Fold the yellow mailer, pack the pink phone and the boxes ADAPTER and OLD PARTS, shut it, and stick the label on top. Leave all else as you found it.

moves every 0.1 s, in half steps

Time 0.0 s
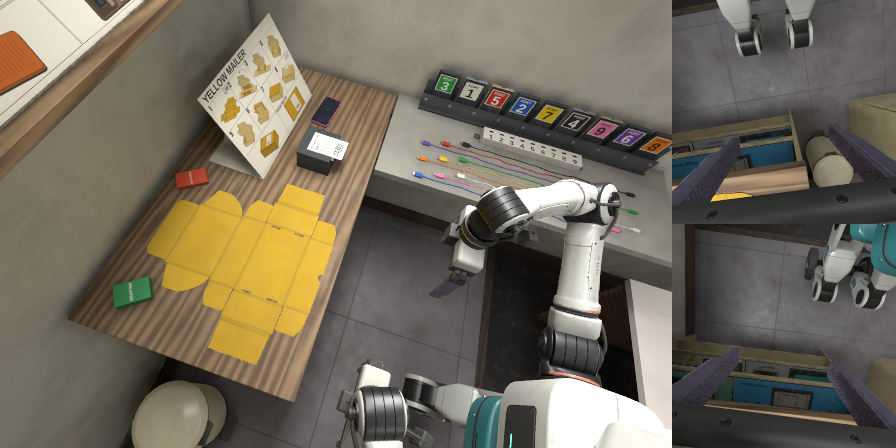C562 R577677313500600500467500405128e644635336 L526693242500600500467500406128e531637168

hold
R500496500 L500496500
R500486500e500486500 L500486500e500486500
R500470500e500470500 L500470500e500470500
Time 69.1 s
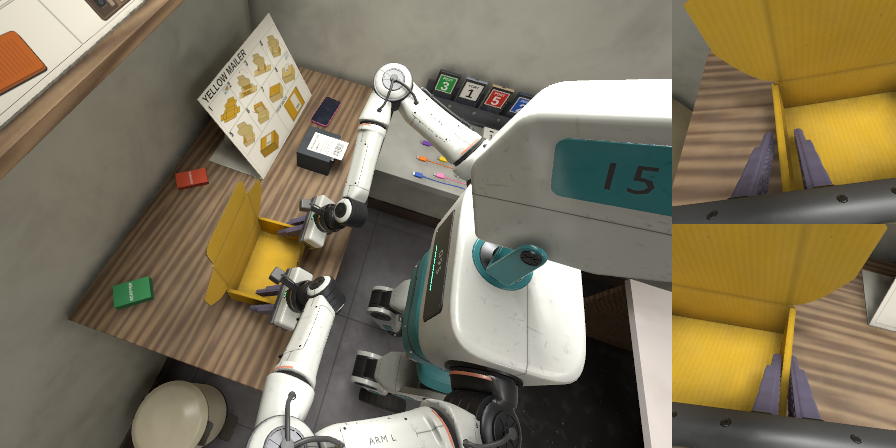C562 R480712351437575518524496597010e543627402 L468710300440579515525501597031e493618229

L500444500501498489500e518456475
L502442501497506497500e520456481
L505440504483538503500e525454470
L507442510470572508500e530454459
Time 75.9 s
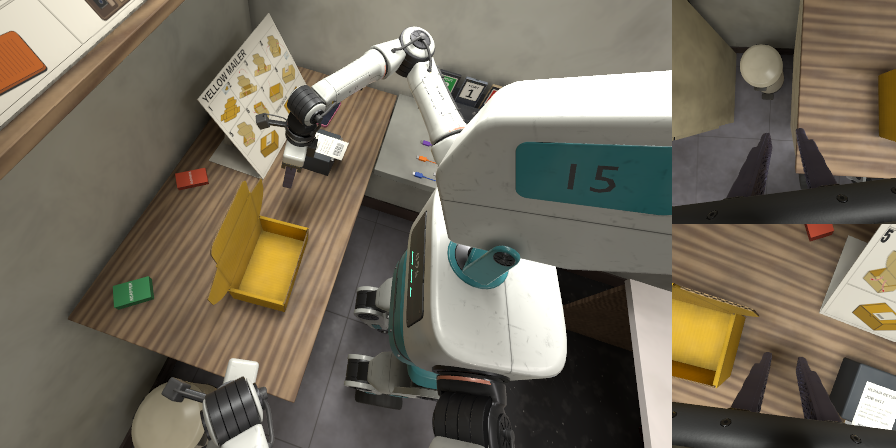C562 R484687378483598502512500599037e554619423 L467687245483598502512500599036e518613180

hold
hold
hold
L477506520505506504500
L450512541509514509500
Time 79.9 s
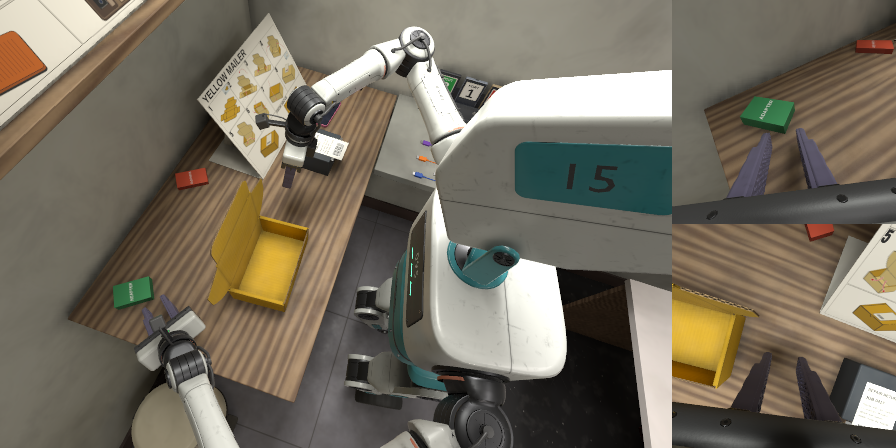C562 R484687378483598502512500599037e555618423 L408713296443557558571500570036e493646204

L555498468
L553500467
L540500475
L528500482
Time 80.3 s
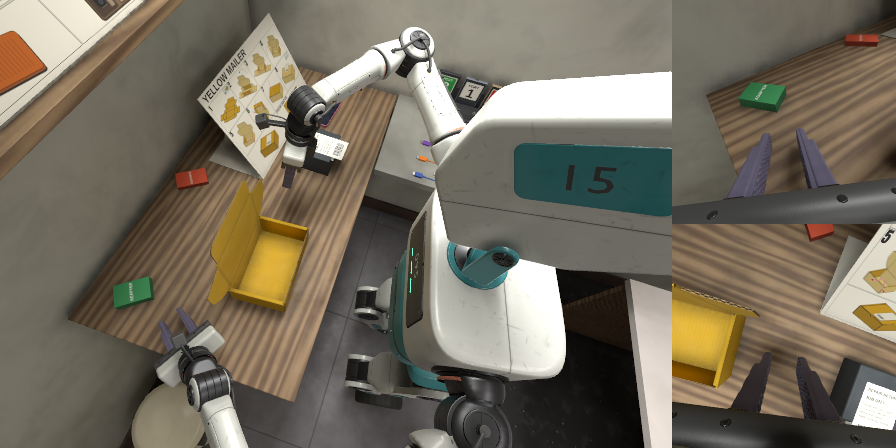C562 R484687378483598502512500599037e555619423 L419712289443557559571500570036e500649192

L513486491
L503470497500500500540
L501456503500502500540e499464497
L500452500500502500540
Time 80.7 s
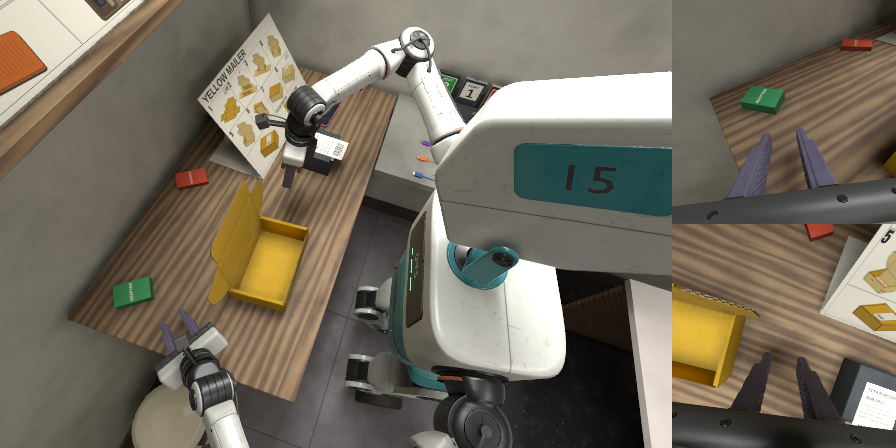C562 R484687378483598502512500599037e555619423 L421706288443557559572500570036e501645190

L500470500500500500540
L500492500500500500540
L498500499500500500533
hold
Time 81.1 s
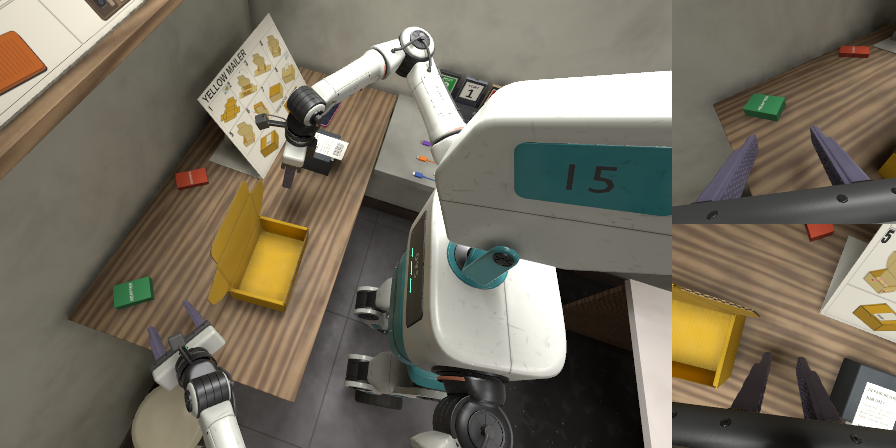C562 R484687378483598502512500599037e554619423 L421702288443557559572500569076e501643189

L500500500
hold
hold
hold
L477502511501500498460
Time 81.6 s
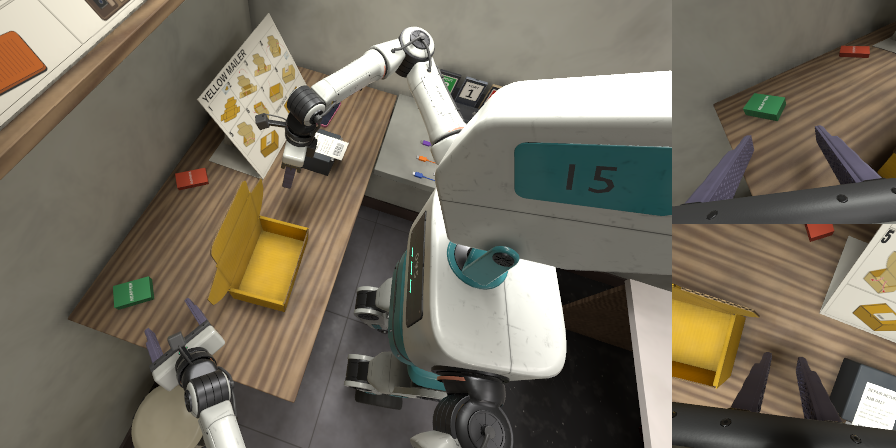C562 R484687378483598502512500599037e554619423 L421702288443557559572500570090e501643189

L451502524501500498460
L431504541503502499460
L419504551
L411500558499498502460
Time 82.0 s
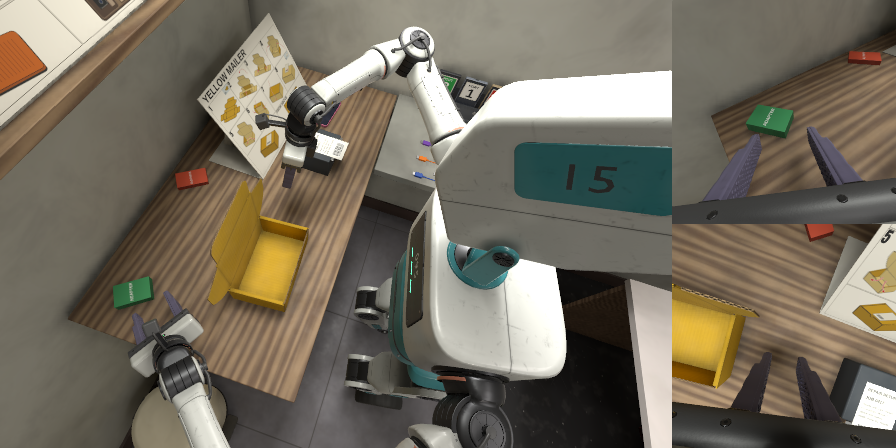C562 R484687378483598502512500599037e554619423 L407703296444557560573498569056e493642203

L415502560497498501480
L433504550499498502500
L455504534499498502500
L477502516
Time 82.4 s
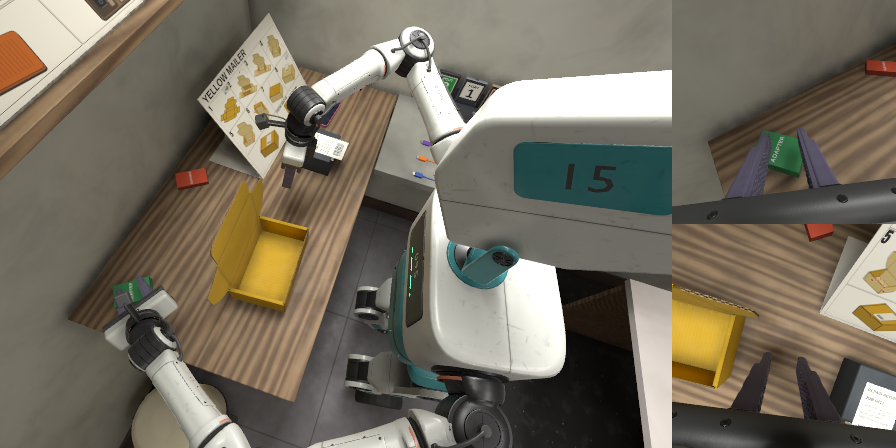C562 R484687378483598502512500599037e554619423 L393704307444558559572499569036e488648220

hold
hold
hold
hold
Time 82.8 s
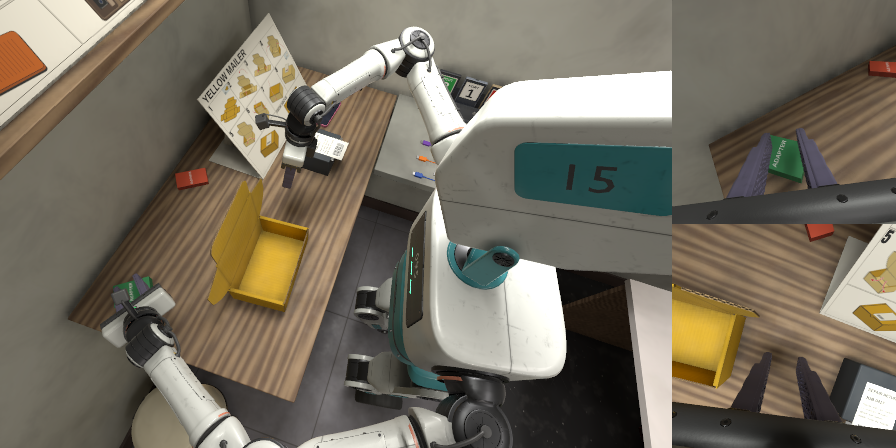C562 R484687378483598502512500599037e554619423 L392704307443557559572500570036e488649222

hold
L500526500
L500548500
L500544500
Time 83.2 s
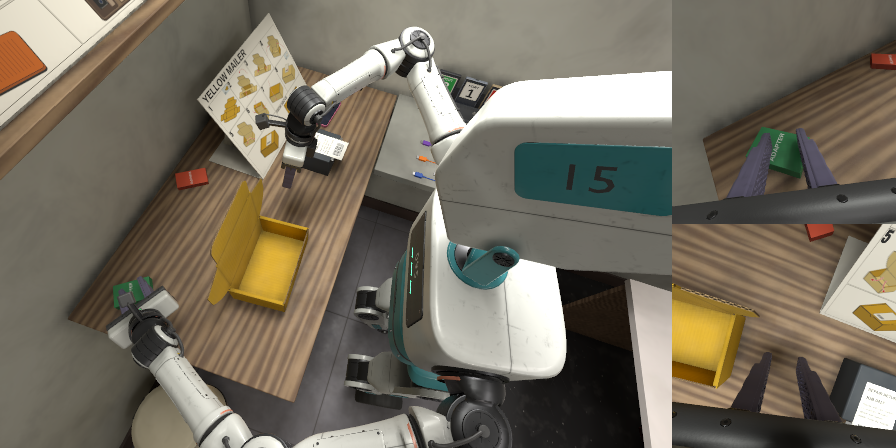C562 R484687378483598502512500599037e555619423 L392710307443558559572499570036e488652223

L501524498
L510510492
L524506480
L539506472498500499500
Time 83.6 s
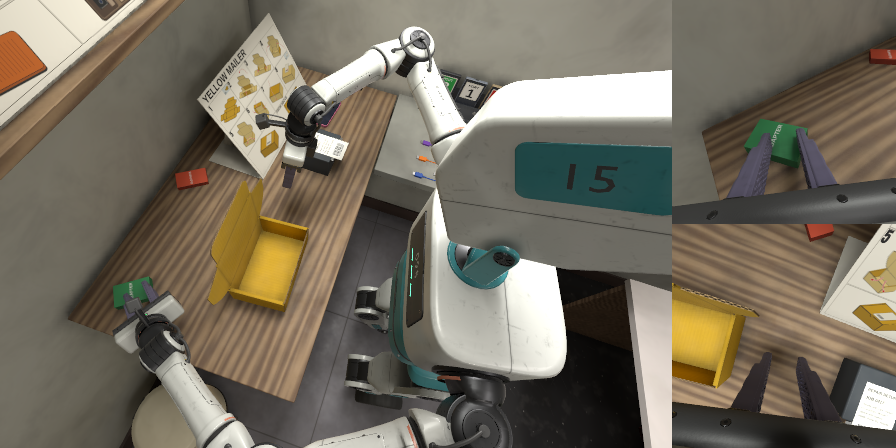C562 R484687378483598502512500599037e555619423 L395712305443557559572500570036e488652220

L551506466e508448449
L557506463e510452450
L556500464
L556502464
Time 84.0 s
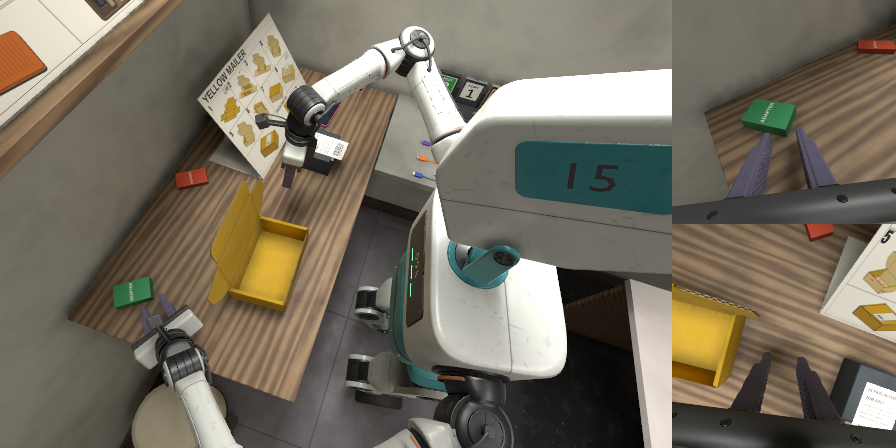C562 R484687378483598502512500599037e554618423 L407712297443557559572500570036e491644208

L555502466
L555500466
L551498466
L540500475
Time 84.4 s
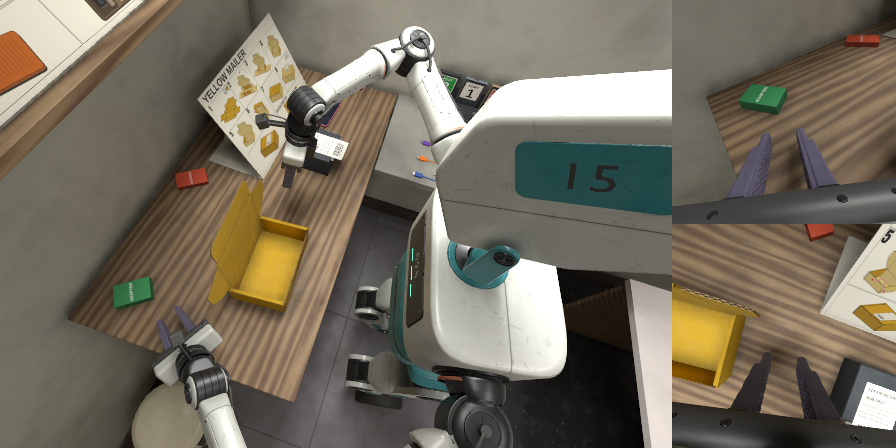C562 R484687378483598502512500599037e554618423 L418712289443557558571500570036e498648194

L528500482
L513486491e509488485
L503470497500500500540e500472496
L501456503500500500540e498468499
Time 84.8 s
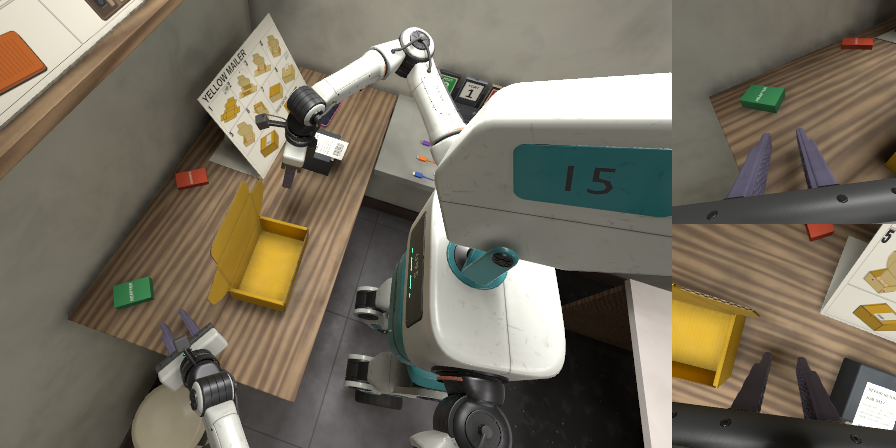C562 R484687378483598502512500599037e555619423 L421708288443557559572500570036e501646190

L500454500500500500540
L500468500500500500540
L500492500501500498529
hold
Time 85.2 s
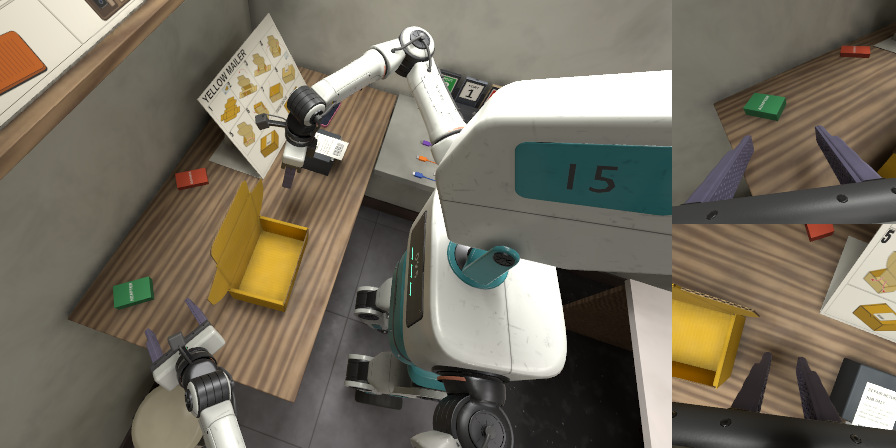C562 R484687378483598502512500599037e554618423 L421703288443557559572499570090e501642189

L500500500500500500500
hold
hold
hold
L476502509500498496460
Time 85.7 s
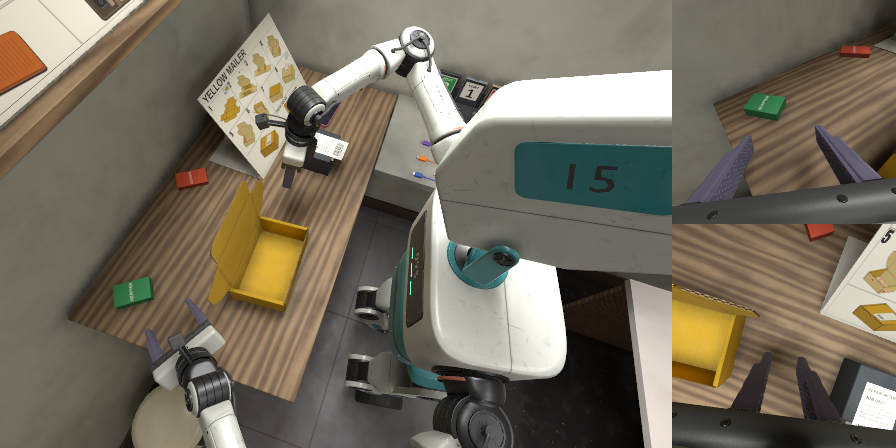C562 R484687378483598502512500599037e554619423 L421702288443557559572500570090e501642189

L448504522500494491460
L425504538497490488460
L412506547493486486500e449482604
L408504556490482489500
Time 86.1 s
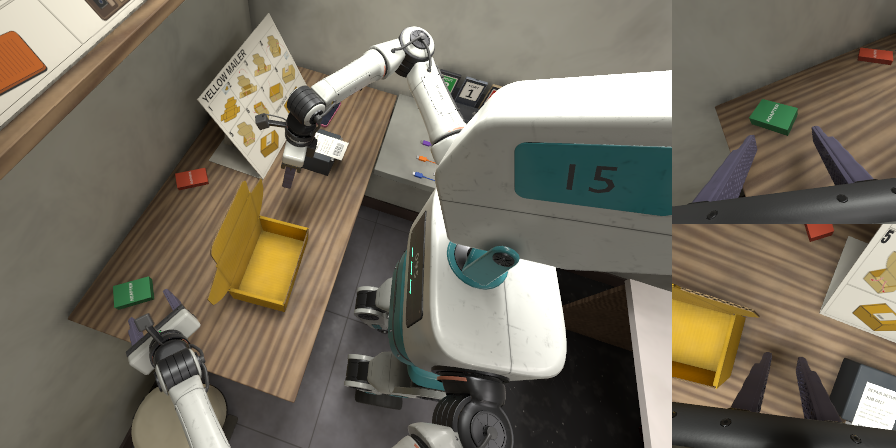C562 R484687378483598502512500599037e554619423 L406704295445564554567495575070e492639206

L414502562487478494467
L438504553488482497500
L460502539491486500500
L478500519495492502500
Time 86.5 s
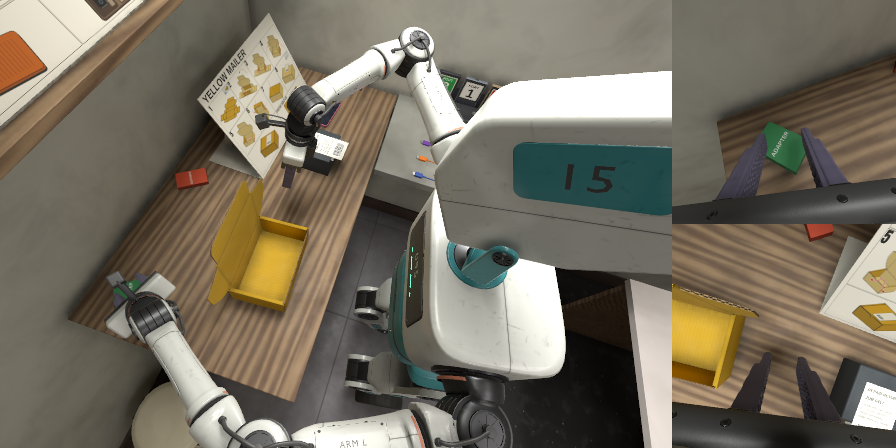C562 R484687378483598502512500599037e554619423 L392704306441570541557499582050e486640229

hold
hold
hold
hold
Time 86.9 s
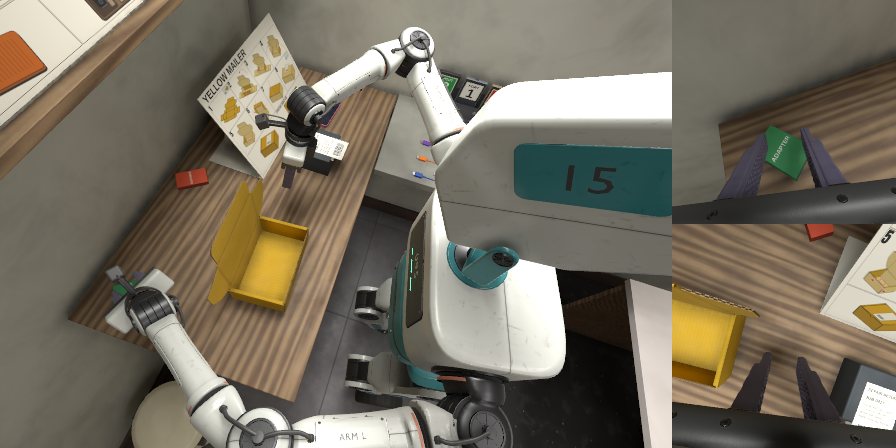C562 R484687378483598502512500599037e554619423 L391704307440569540556500583038e486640231

hold
hold
L500526500
L500548500
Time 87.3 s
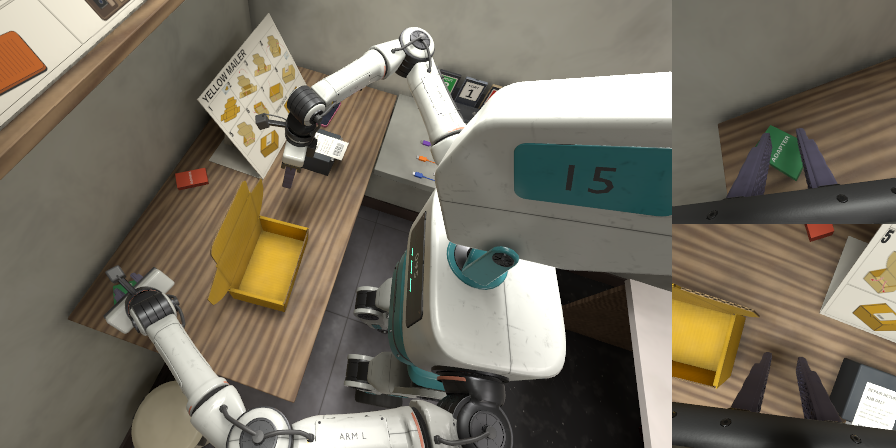C562 R484687378483598502512500599037e554619423 L391706307440569540556500583037e486641231

L502544501
L503524499
L514510493500508500500
L528506487500516500500
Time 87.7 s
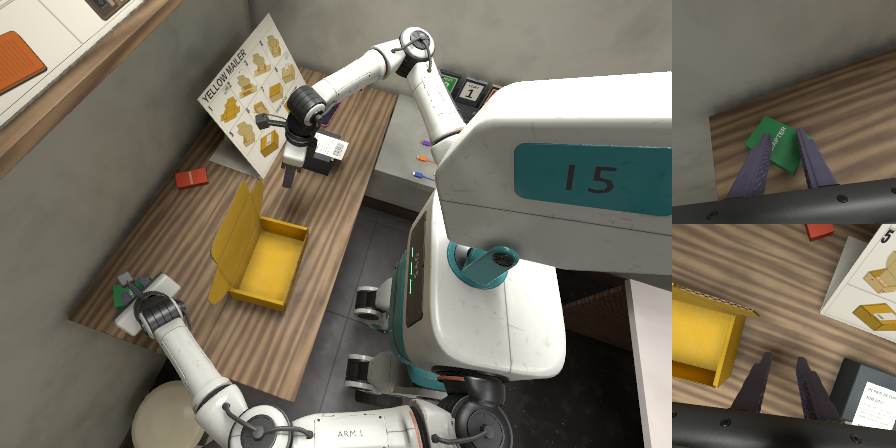C562 R484687378483598502512500599037e555619423 L392712307441569542558500582037e486645231

L545508479498526499500
L557508476498532499500
L563506474499534497500
L560500475501536498500
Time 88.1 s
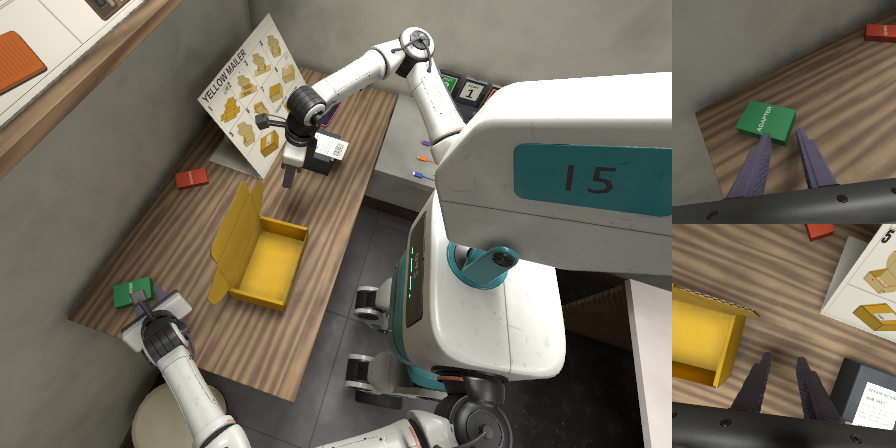C562 R484687378483598502512500599037e555619423 L404713302451570553574500568037e489646216

L560498475500536500500
L559498477500534500500
L546498482501526498500
L532498488501518498500
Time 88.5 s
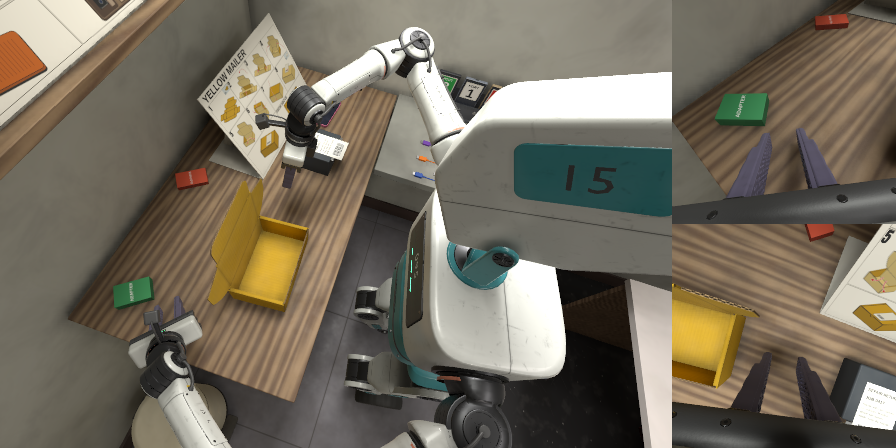C562 R484687378483598502512500599037e555619423 L415713297465569563587500548037e493650204

L516486494500510500500
L505470498500504500540
L502454501500502500540
L500452500500500500540
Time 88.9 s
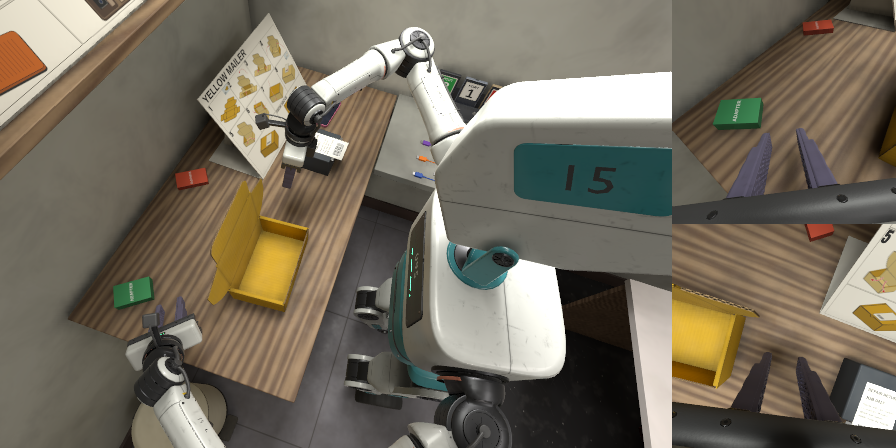C562 R484687378483598502512500599037e555619423 L418707296468569565590500544037e494648202

L498468499500500500540
L500490500500500500540
L500500500500500500535
hold
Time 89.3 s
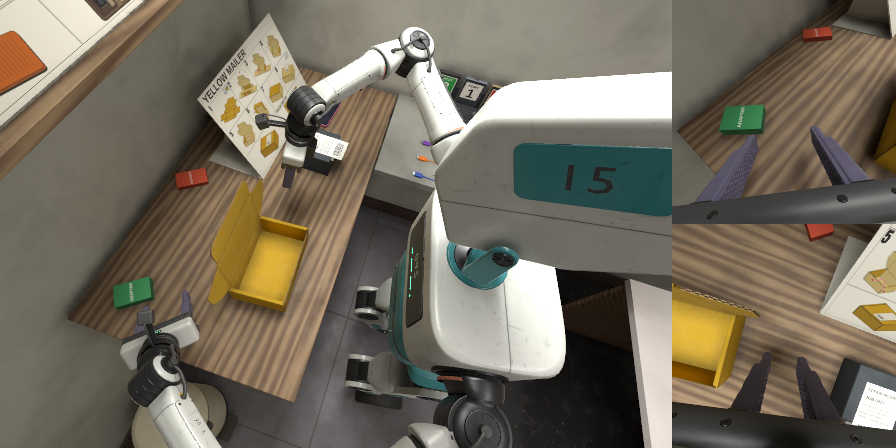C562 R484687378483598502512500599037e554619423 L418703296468569565590500544077e494646202

hold
hold
hold
hold
hold
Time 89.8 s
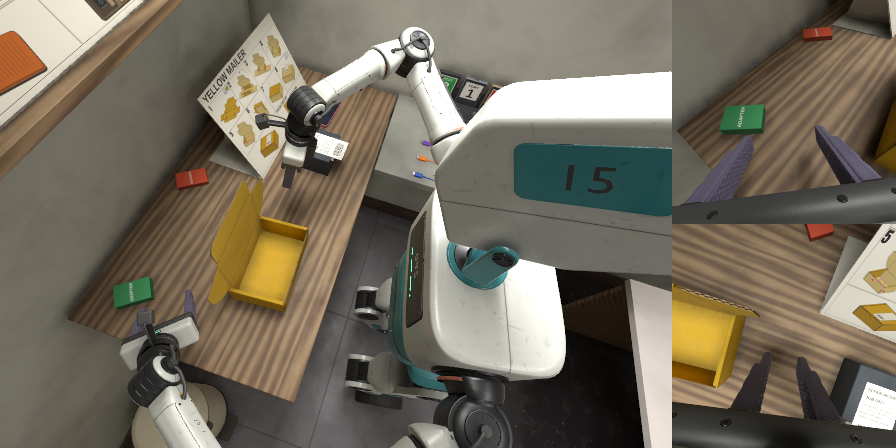C562 R484687378483598502512500599037e554619423 L418703296468569565590500544090e494646202

L450502523505482503460e483496536
L398506543512464508460
L380506555516458512460
L390506548518462513500
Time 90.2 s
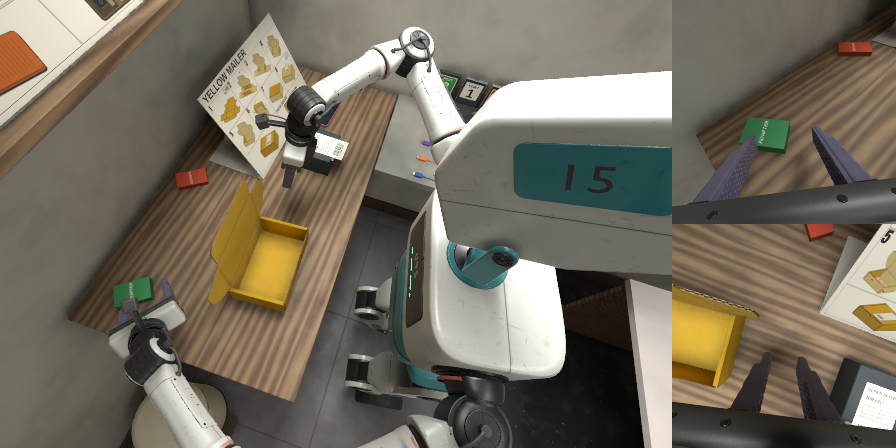C562 R484687378483598502512500599037e554619423 L401704304452563561579500562069e489648214

L431500530513476510467
hold
L494498499
hold
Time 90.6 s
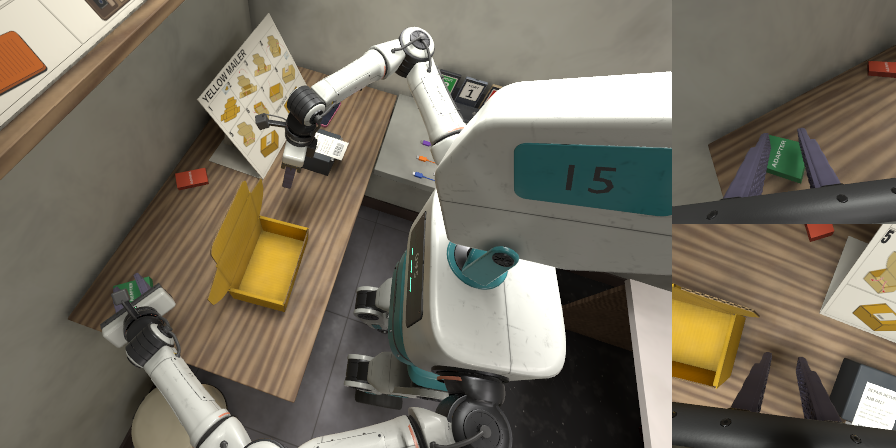C562 R484687378483598502512500599037e554619423 L392704307443557559572499569036e488649221

hold
hold
hold
L500526500
L500548500
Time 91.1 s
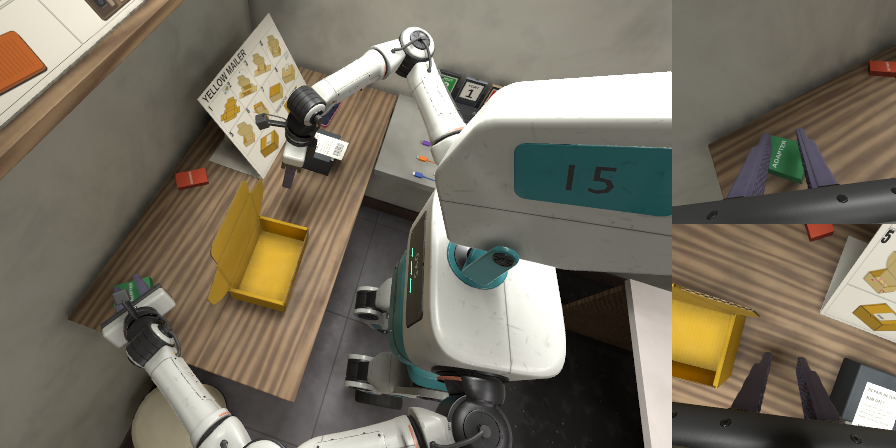C562 R484687378483598502512500599037e554619423 L392706307443557559572500569036e488651222

L500544500
L501524498
L513510491
L526506481
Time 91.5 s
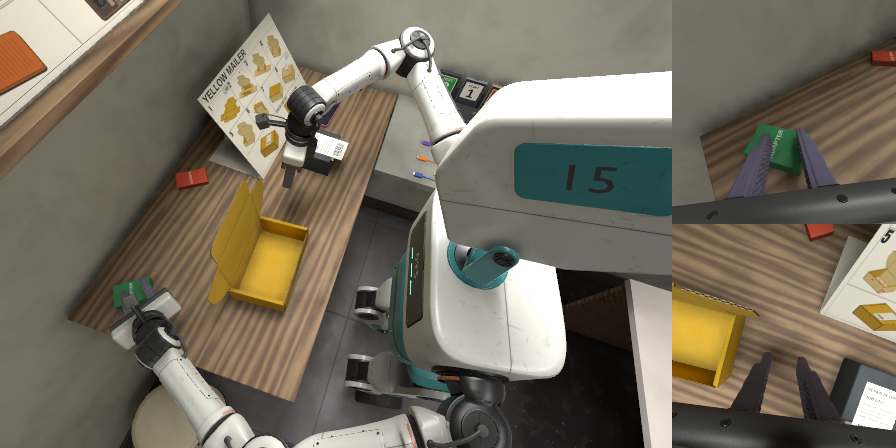C562 R484687378483598502512500599037e555619423 L393712307443557559572500569036e488654222

L538506471498500499500
L549506465
L555506462
L556500464
